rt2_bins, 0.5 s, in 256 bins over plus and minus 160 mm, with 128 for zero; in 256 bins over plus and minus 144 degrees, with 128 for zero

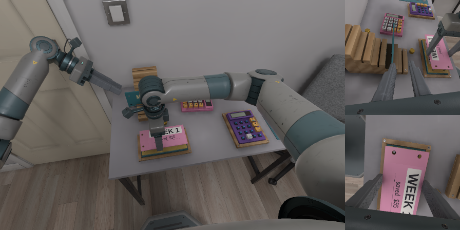R 474 -15 64, 0 0 -100, 100 0 0, 91. L 657 120 180, -11 -73 -67, -97 -8 25, 30. Base. Head -10 53. Camera 130 -12 659, 59 -11 -80, -17 -98 0

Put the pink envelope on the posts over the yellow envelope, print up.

0 128 128 126 128 128 128 83 140 117 113 130 119 125 196 128 128 128 128 128
